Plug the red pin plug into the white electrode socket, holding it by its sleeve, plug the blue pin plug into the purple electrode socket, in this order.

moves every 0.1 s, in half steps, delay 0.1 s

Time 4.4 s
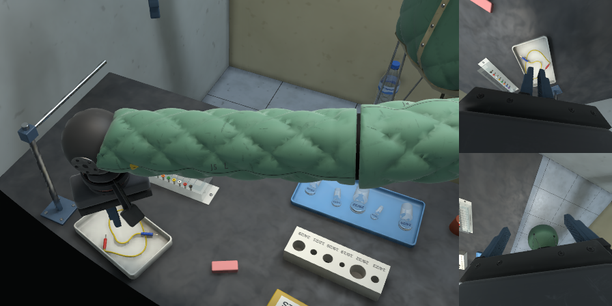C547 R458647501500600500483500598110e506609617 L454675372500599512405503470010e583598350

L439574533503532506500e414560555
L463572521501522506500e436554541
L485554509499512504500
L498534502
L502516502
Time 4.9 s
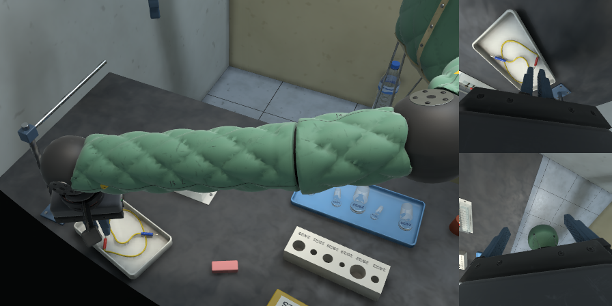C547 R458647501500600500483500598110e506609618 L443694377499599514400501491010e568609359

hold
L500496502
hold
R502498502
L502496502
hold
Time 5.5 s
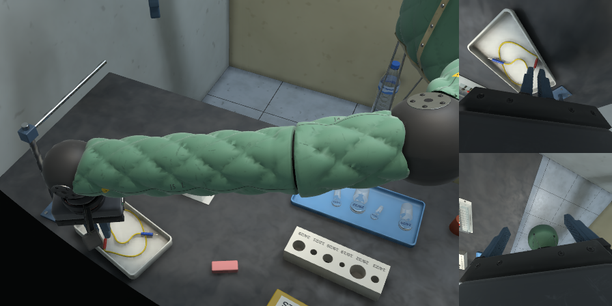C547 R458647501500600500483500598110e506609618 L442695377499599514400500491010e568610359

hold
hold
L505492503
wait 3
L503502504502502500500
L503508508
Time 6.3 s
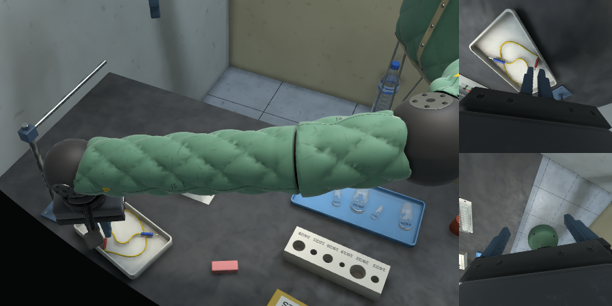C547 R458647501500600500483500598110e506609618 L443694378499599513400500491010e568610359

L503514508502502502500
L503516506
L502514502
L502510502
L502504502
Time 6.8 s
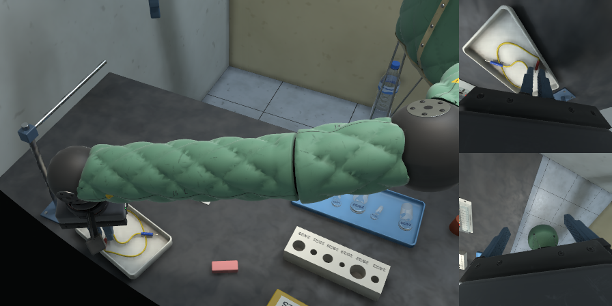C547 R458647501500600500483500598110e506609618 L443699378499599515400500492010e568613359

L503504504
L502502502
L502500502
L502498502
hold
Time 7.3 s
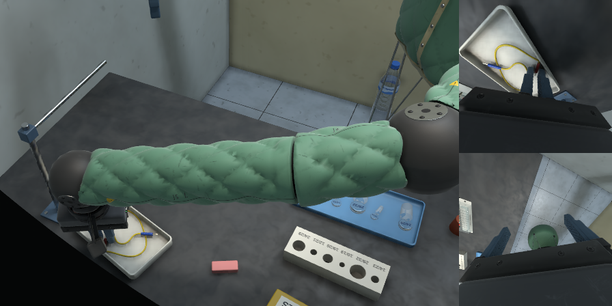C547 R458647501500600500483500598110e506609618 L443700378499599515400500492010e568613359

hold
hold
hold
hold
hold
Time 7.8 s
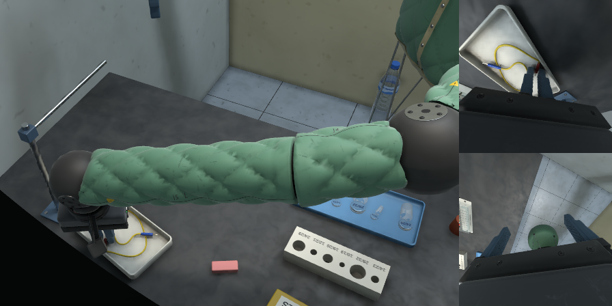C547 R458647501500600500483500598110e506609618 L443700379499599515400500492010e568613359

hold
L500498502500500500490
hold
hold
hold
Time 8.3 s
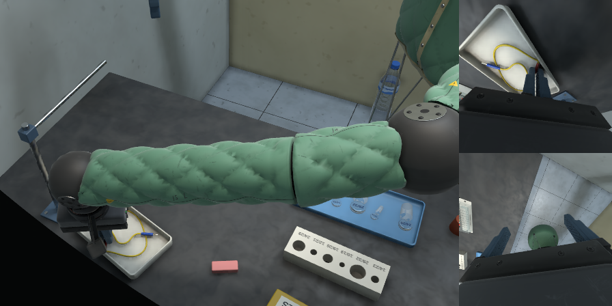C547 R458647501500600500483500598110e506609618 L443701379499599515400500492005e568614359

hold
L503496506
L504494510
L502494512
L500494514e477506520
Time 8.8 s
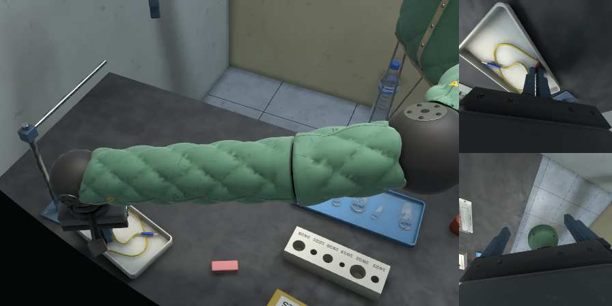C547 R458647501500600500483500598110e506609618 L443700379499599515400500492005e568614359

L500494514
L500494512500500500510
L501496508500500500508
hold
hold
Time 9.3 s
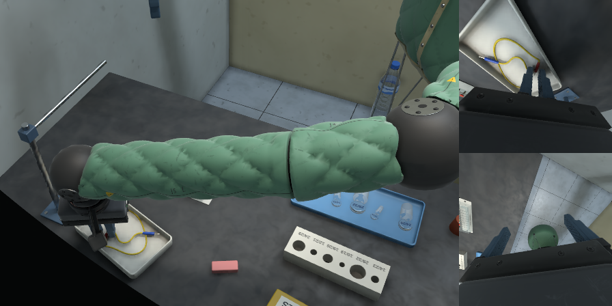C547 R458647501500600500483500598110e506609618 L443700382499599515400500492015e567612360

hold
L504494497504500499500
L503494493508500501500
L502496489510500500500
L503496491510500500500
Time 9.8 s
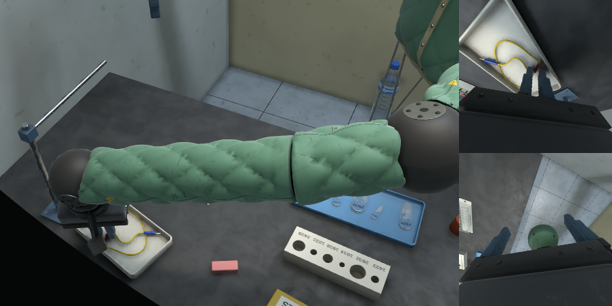C547 R458647501500600500483500598110e506609618 L443700381499598519400500492013e567613359

L503498493508500501500
L503498495506500501500
hold
L502496502
L503498504
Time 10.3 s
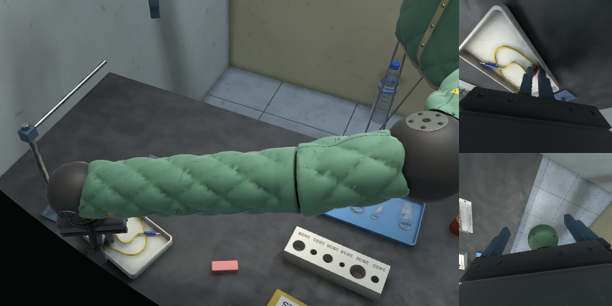C547 R458647501500600500483500598110e506609618 L443700379498597525400500492013e568616358

hold
hold
hold
L502496500
L502496498500500500487
hold
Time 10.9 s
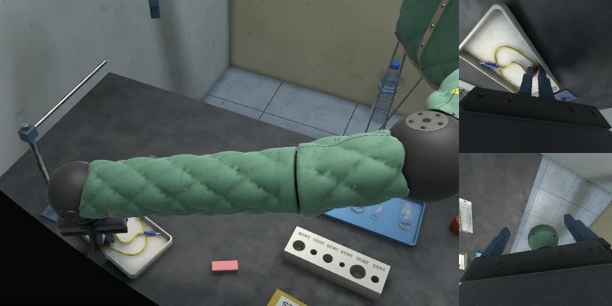C547 R458647501500600500483500598110e506609618 L443701379498597525400500492013e568616358

hold
hold
hold
hold
L502494502
L502480502
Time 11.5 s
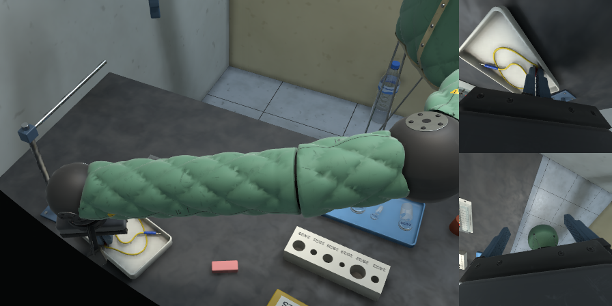C547 R458647501500600500483500598110e506609618 L443701379498597525400500492004e568616358

L505462503497502505500
L512444510487514520500e516470489
L519434519476526537500
L529440526469530544500
R502496502 L534458531467530544500
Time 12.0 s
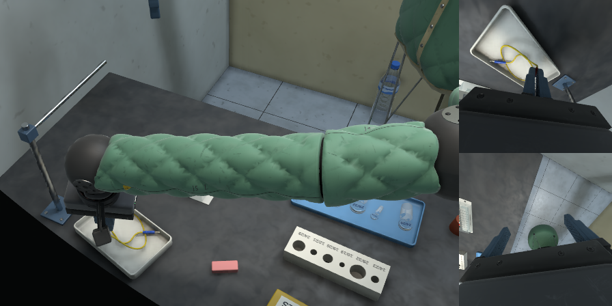C547 R459647501500600500483500598110e506609618 L446689381480597512403479508004e580607350

L534474533465532543500
R500500500 L532480533460530539500e537476481
L532482533457528536500e527476489
L535484537455528534500e519484493
R503496504 L536488534453526532500e516512489
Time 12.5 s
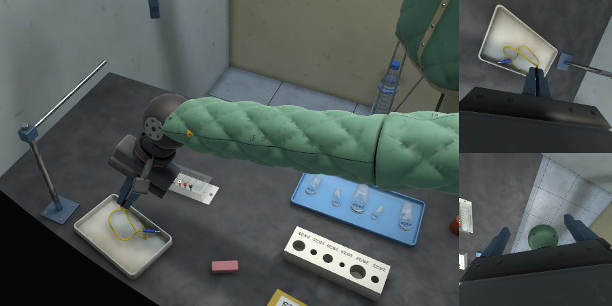C547 R458647501500600500483500598110e506609617 L453684389451587491419459541004e591601345

L536486532450524531500e510532488
L536488532447522531500
L536488532446518529500
L539492538442516526500
L539492538441514524500e475538506
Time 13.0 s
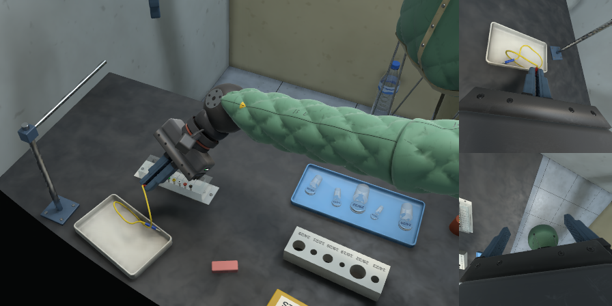C547 R458647501500600500483500598110e506609617 L463682397427561469440466573004e597604341

L544494541439510523500e469544507
R502498502 L548502541441508522500e462548513
L544510541450504519500e458554515
L540520534462502513500
L524524520479500506500
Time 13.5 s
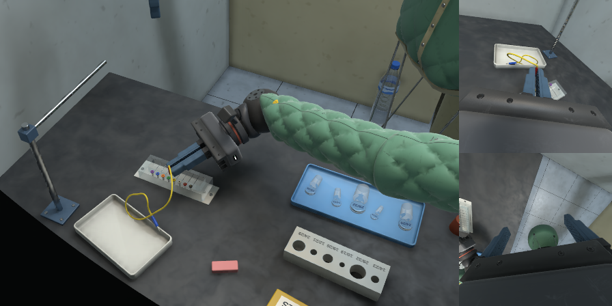C547 R458647501500600500483500598110e506609617 L474683407416528453450496587004e592613342

L510520510
L505514503498498500500
hold
hold
hold
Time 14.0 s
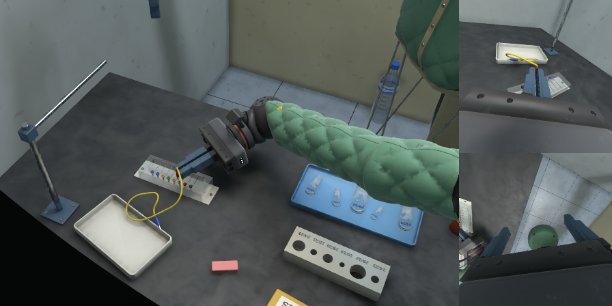C547 R458647501500600500483500598110e506609617 L476687408416524451450500586004e588617344

hold
hold
L500496500
hold
hold
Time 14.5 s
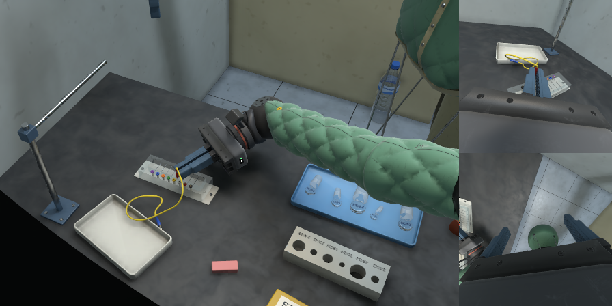C547 R458647501500600500483500598110e506609617 L475687408416524451450500586004e588617344

hold
hold
hold
hold
hold
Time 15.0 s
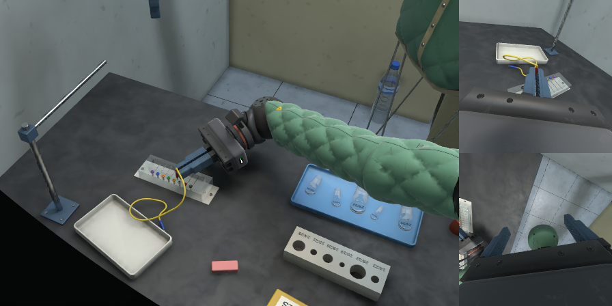C547 R458647501500600500483500598110e506609617 L475687408416524451450500586004e588617344

hold
hold
hold
hold
hold
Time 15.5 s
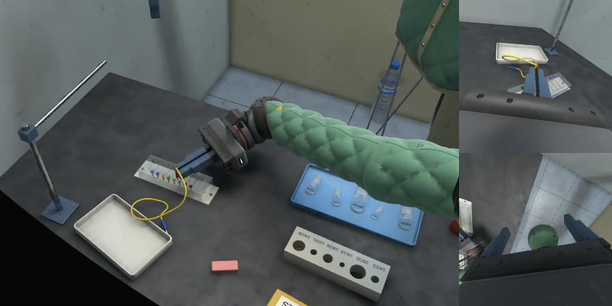C547 R458647501500600500483500598110e506609617 L475687408416524451450500586004e588617344

hold
L503498504
L503500504
L503502506
L503502506500500502500
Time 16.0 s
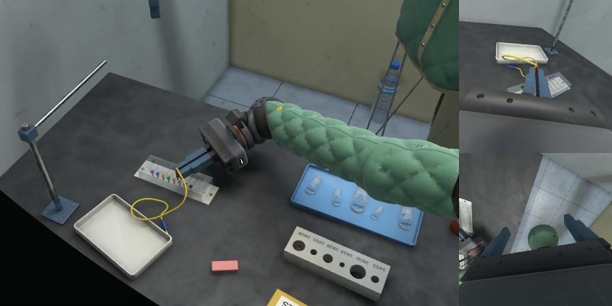C547 R458647501500600500483500598110e506609617 L476688408416524451450500586004e588618344

L503504508
L503504506
L503504506498500500500
L503502504
L503502504
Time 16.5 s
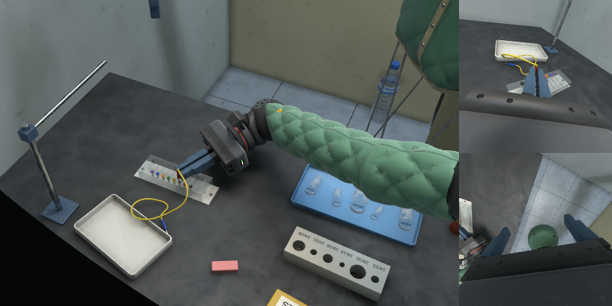C547 R458647501500600500483500598110e506609617 L476690409416523451450500586004e587619344

L502502502
L502504502
L500506502
L500508502
L500508502
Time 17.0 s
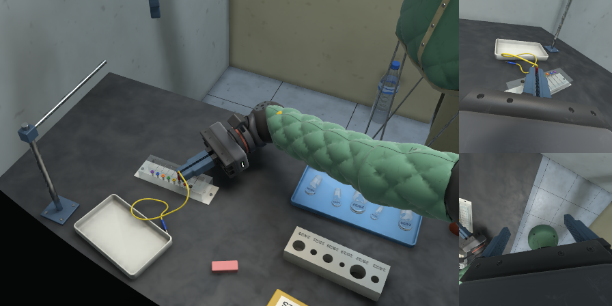C547 R459647501500600500483500598110e506609617 L476691409416522451450500586004e587620345

L500510502
L500510502
L500510502
hold
hold
hold
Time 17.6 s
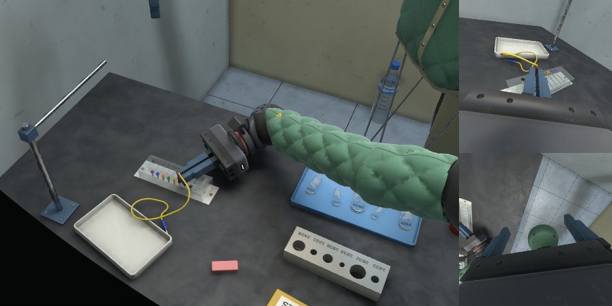C547 R458647501500600500483500598110e506609617 L476692409416522451449500586004e586621345

L500500502
L500498502
L500496502
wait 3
L500498502500500500511
hold
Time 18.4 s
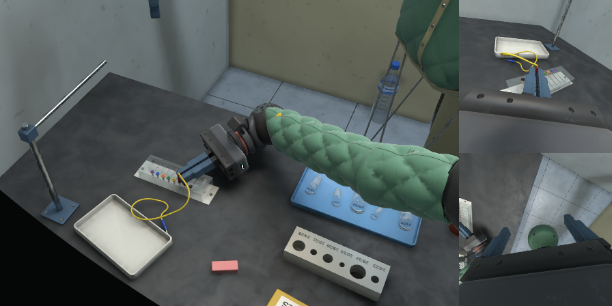C547 R458647501500600500483500598110e506609617 L476692409416523451450500586004e586621345

hold
L502498502
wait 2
L505496503
L516490509
L529480517502500502500
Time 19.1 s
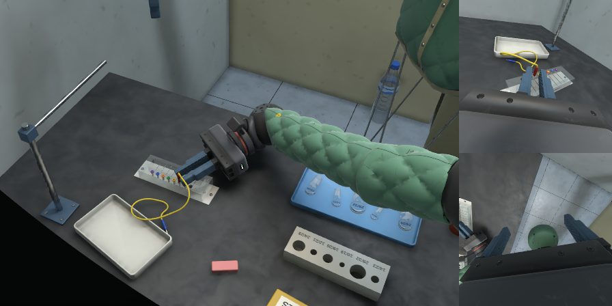C547 R458647501500600500483500598110e506609617 L476692410416523451450500586015e587621344

L532462523517496505500e506492497
L528446522534490508500
L514448512551482512500
L500462502564476516497
L489472498570472516500e511520492
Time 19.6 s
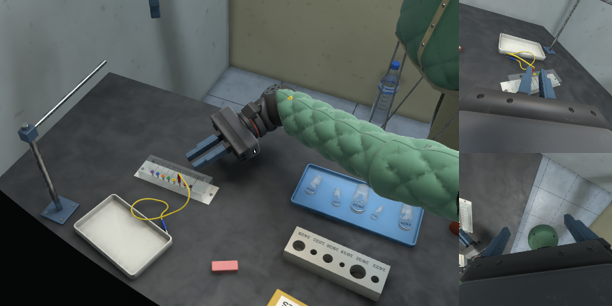C547 R459647501500600500483500598110e506609617 L482684413418529451445480581015e591620342

L487478494568470517500e509520492
L486480492566468517500e504520497
L486484490566464517500e502524498
L486484490564462517500e498524500
L486488490562460516500e496524501
